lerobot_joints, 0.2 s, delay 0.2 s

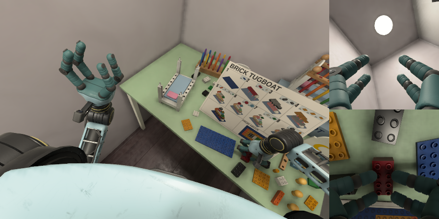R joints -4 67 -27 114 55 -73 -32, 339 -343 18, 1 0 -100, 41 91 0, 18, tips 19 -17 109, 19 17 109, -19 17 109, -19 -17 109. L joints -28 5 7 137 -9 64 98, 294 214 490, 14 -27 95, -2 -96 -27, 46, tips 19 31 131, 19 -31 131, -19 -31 131, -19 31 131. Torso joints 731. Base. Head 14 59. Camera 116 16 656, 50 13 -86, 25 -97 0
{"right_j1.pos": -4.2, "right_j2.pos": 67.0, "right_j3.pos": -26.9, "right_j4.pos": 114.0, "right_j5.pos": 54.6, "right_j6.pos": -73.5, "right_j7.pos": -32.0, "right_grip.pos": 16, "right_thumb_x.pos": 18.6, "right_thumb_y.pos": -16.9, "right_thumb_z.pos": 108.9, "right_index_x.pos": 18.6, "right_index_y.pos": 17.4, "right_index_z.pos": 109.0, "right_middle_x.pos": -18.6, "right_middle_y.pos": 17.4, "right_middle_z.pos": 109.0, "right_ring_x.pos": -18.6, "right_ring_y.pos": -17.4, "right_ring_z.pos": 109.0, "left_j1.pos": -28.1, "left_j2.pos": 5.2, "left_j3.pos": 7.2, "left_j4.pos": 136.9, "left_j5.pos": -9.3, "left_j6.pos": 64.0, "left_j7.pos": 98.3, "left_grip.pos": 41, "left_thumb_x.pos": 18.6, "left_thumb_y.pos": 30.9, "left_thumb_z.pos": 131.2, "left_index_x.pos": 18.6, "left_index_y.pos": -31.5, "left_index_z.pos": 130.5, "left_middle_x.pos": -18.6, "left_middle_y.pos": -31.5, "left_middle_z.pos": 130.5, "left_ring_x.pos": -18.6, "left_ring_y.pos": 30.9, "left_ring_z.pos": 131.5, "t1.pos": 730.9, "forward.pos": 0.0, "left.pos": 0.0, "turn_left.pos": 0.0, "pan.pos": 14.2, "tilt.pos": 59.1}

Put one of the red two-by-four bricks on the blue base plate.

{"right_j1.pos": -4.4, "right_j2.pos": 66.5, "right_j3.pos": -27.3, "right_j4.pos": 113.3, "right_j5.pos": 53.9, "right_j6.pos": -72.9, "right_j7.pos": -32.3, "right_grip.pos": 16, "right_thumb_x.pos": 18.6, "right_thumb_y.pos": -17.0, "right_thumb_z.pos": 108.9, "right_index_x.pos": 18.6, "right_index_y.pos": 17.2, "right_index_z.pos": 109.2, "right_middle_x.pos": -18.6, "right_middle_y.pos": 17.2, "right_middle_z.pos": 109.2, "right_ring_x.pos": -18.6, "right_ring_y.pos": -17.2, "right_ring_z.pos": 109.2, "left_j1.pos": -28.1, "left_j2.pos": 5.2, "left_j3.pos": 7.2, "left_j4.pos": 136.9, "left_j5.pos": -9.3, "left_j6.pos": 64.0, "left_j7.pos": 98.3, "left_grip.pos": 42, "left_thumb_x.pos": 18.6, "left_thumb_y.pos": 31.7, "left_thumb_z.pos": 130.5, "left_index_x.pos": 18.6, "left_index_y.pos": -31.8, "left_index_z.pos": 130.6, "left_middle_x.pos": -18.6, "left_middle_y.pos": -31.8, "left_middle_z.pos": 130.6, "left_ring_x.pos": -18.6, "left_ring_y.pos": 30.8, "left_ring_z.pos": 131.5, "t1.pos": 730.9, "forward.pos": -0.1, "left.pos": 0.0, "turn_left.pos": 0.0, "pan.pos": 14.2, "tilt.pos": 59.1}
